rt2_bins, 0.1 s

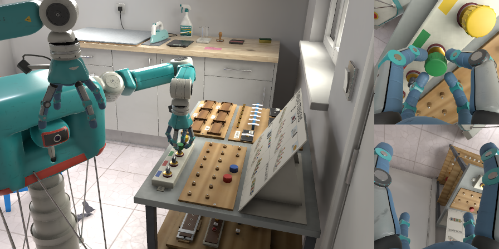R 438 -88 1156, 0 0 -100, 0 100 0, 126, tips 0 -73 123, 72 0 123, 0 72 123, -72 0 123. L 343 360 869, -1 -1 -100, -35 94 0, 36, tips 0 25 123, 25 0 123, 0 -25 123, -25 0 123. Base. Camera 1072 -431 1450, -60 68 -42, 75 67 2

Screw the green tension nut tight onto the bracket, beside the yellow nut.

0 128 128 128 128 128 128 0 128 128 128 128 128 128 128 128 128 128 128 128 128 127 128 128 128 128 194 128 123 128 125 128 128 128 131 128 131 128 128 128 128 128
